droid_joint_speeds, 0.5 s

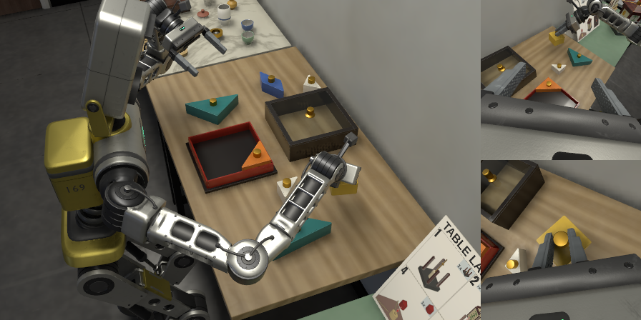R joints 72 37 -61 82 -99 61 -12, 613 -114 156, 46 54 -70, 76 -65 0, 24. L joints 51 56 12 138 -75 93 18, 318 191 364, 57 -66 -48, -77 -64 -5, 110. Torso joints 347. Base. Camera 170 -1044 1192, 13 70 -70, 98 -22 -4

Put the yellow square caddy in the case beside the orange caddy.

[-0.06, -0.08, -0.01, 0.39, 0.23, 0.13, -0.24, 0.91, 0.00, 0.00, 0.00, 0.00, 0.00, 0.00, 0.00, 0.00, 0.000, 0.000, 0.000, 0.000]
